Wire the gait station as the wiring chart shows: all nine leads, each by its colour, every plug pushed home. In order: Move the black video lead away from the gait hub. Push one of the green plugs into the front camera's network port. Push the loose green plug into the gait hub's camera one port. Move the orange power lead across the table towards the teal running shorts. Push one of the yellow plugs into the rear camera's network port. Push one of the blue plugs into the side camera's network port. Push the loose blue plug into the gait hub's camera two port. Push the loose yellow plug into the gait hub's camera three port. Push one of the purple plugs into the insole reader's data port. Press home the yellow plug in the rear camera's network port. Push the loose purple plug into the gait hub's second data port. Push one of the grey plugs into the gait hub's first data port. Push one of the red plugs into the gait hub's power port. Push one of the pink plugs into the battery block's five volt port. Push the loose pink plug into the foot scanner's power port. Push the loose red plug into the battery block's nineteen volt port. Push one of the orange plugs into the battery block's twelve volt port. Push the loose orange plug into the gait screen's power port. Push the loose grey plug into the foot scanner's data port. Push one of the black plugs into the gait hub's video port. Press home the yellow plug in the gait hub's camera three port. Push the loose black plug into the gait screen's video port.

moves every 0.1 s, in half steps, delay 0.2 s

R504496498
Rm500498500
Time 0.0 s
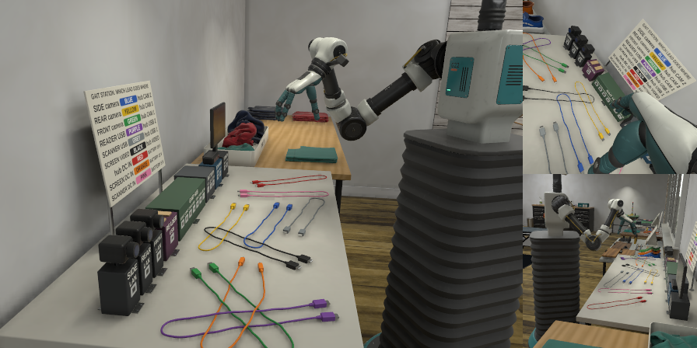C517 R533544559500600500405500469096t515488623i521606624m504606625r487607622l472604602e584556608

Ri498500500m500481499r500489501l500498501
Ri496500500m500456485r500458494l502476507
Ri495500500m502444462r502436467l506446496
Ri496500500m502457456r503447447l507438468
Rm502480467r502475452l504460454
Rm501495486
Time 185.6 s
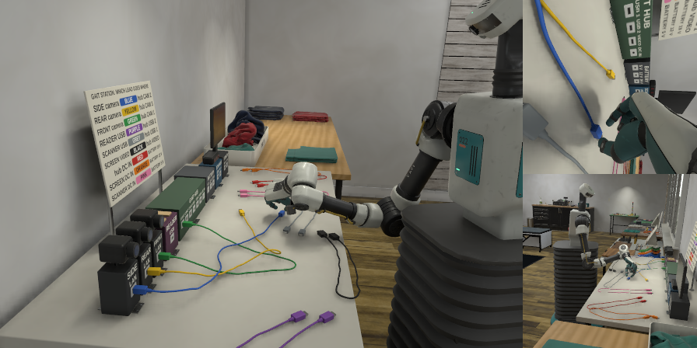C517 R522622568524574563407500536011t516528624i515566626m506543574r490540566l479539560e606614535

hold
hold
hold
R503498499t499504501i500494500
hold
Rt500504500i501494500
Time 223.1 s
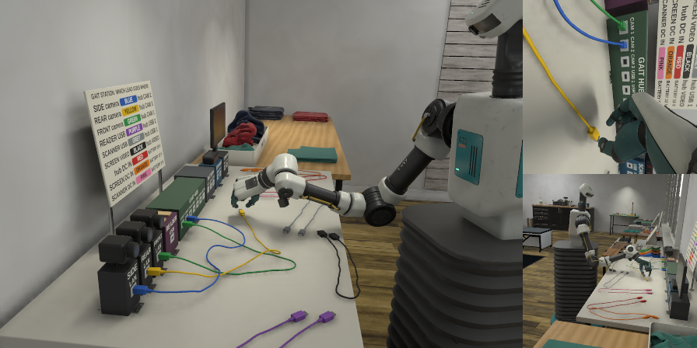C517 R490619565484574565403500476012t515528624i515566625m507543574r490541566l479539560e595609542

R501496498
R501498498
R501506503500498500500
R501514507500496500500
R501520507500494500500
R501522503
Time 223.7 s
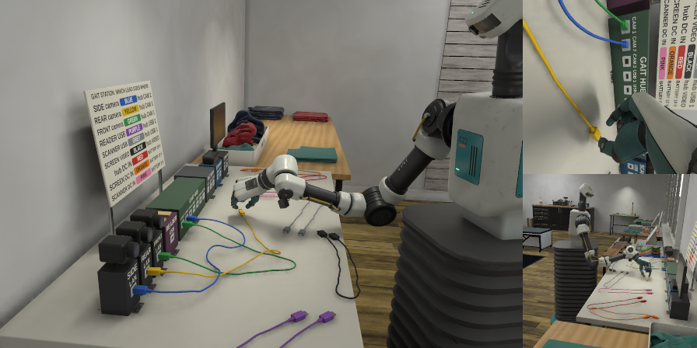C517 R490620566483574565403500475012t515528624i515566625m507543574r490541566l479539560e595609542

R502520501
R503514499
hold
hold
R501496498
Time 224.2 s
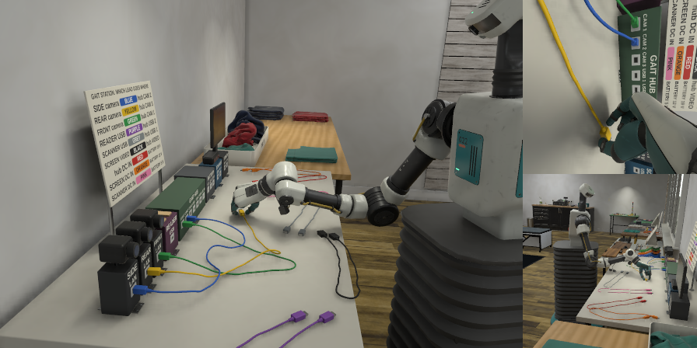C517 R490626567482574564404500473012t515528624i515566625m507543574r490541566l479539560e597609543

hold
Rt500504500i500495500
R501498498
Ri500495500
Rt500504500i501495500
Ri501494500
Rt500503500i501494500
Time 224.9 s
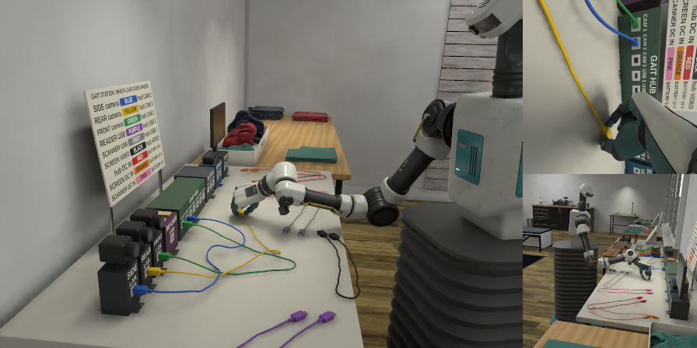C517 R489626567482574564404500473006t515532624i515562626m506543574r490541566l479539560e597609543

Ri500495499
Rt502514495i503485494m500500498r500500499l500501498
Rt503525490i505475488m500500497r500500497l501500497
Rt504530486i506471485l501501497
R503488499501496498500m500500497r500500497l501501497
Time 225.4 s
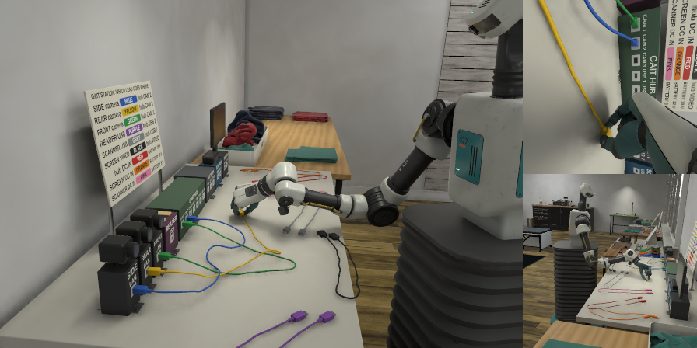C517 R489626567481574564404500473002t515534624i516559626m507543573r490541565l478539559e597609543

R504464498501488498500i506471485m500500497r500500497
R499440490502476501500t502523491i504476489m500500497l500500498
R489430475504458498500t501515495i503483494m500500497r500500497l500500498
R476438457503442495500t501514496i502485495m500500497l500500498
R466458442501434494500t503517494i501482493m500500497r500501497l500501498
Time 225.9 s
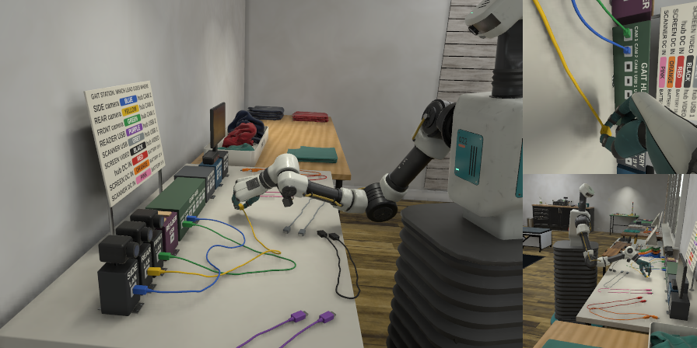C517 R489619566474574562408501461001t515535624i518559626m507544568r490541561l479540555e598607547

R461480436499432495500t504521492i503478491m500500497l500501498
R460492438496434495500t504524490i504476489m500500497r499501498l500501498
R459496440494434499500t505527489i505473487m500501498r499501498
R458502444493436501500t505529486i506471485l500501499
R457508455495442501500t505529487m500501499r500501499
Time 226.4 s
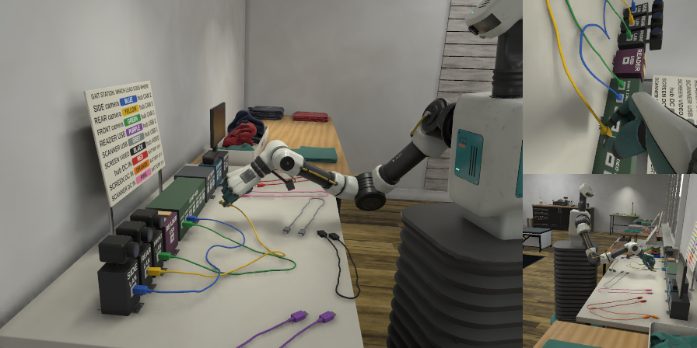C517 R478612550447575539445505417001t515535624i516558626m507544564r490542557l478541552e591601553

R452514471495450504500r500501499
R452518484496462507500
R456512496497476505500
R468504500499488502500
hold
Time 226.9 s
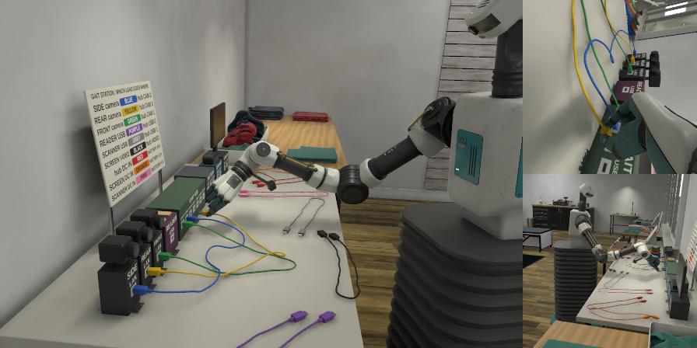C517 R465616541434574510486501401002t515535624i516558625m507545563r490543556l478542551e576594549

R498496499t504524490i504476489
Rt504516495i503484494m500500499r500501499l500500499
Rt503513496i502487495
Ri500486495
Ri501487495
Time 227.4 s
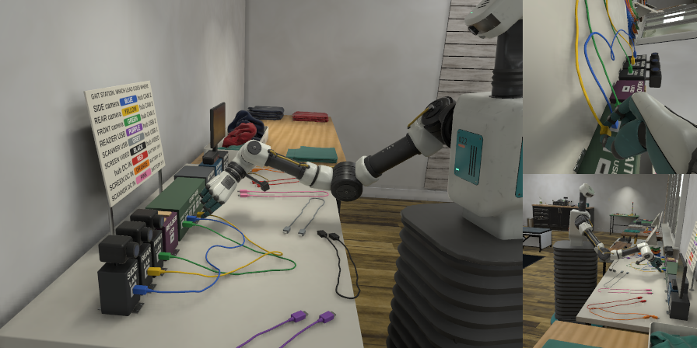C517 R462617541434574508489500401003t515534624i517558626m507545562r490543555l478542550e571590547

R501494503495502501500
R499494506486506504500
R498494508487506502500
R496496502493502501500
R497496498
